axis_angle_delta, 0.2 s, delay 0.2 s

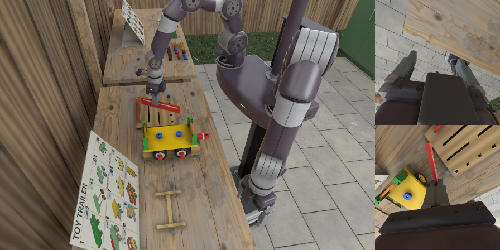R 415 -224 965, 0 -2 -100, -68 -73 1, 5. L 319 412 981, 0 0 -100, 1 -100 0, 94. Base. Camera 673 668 1693, -31 -65 -69, -91 41 3

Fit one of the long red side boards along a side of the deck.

right position: 0.2 8.7 1.6; rotation: 0.03 0.01 1.00 26.3; gripper: 0.0
left position: 0.0 0.0 0.0; rotation: -0.95 -0.30 -0.07 0.1; gripper: 9.4
base: 0.0 0.0 0.0
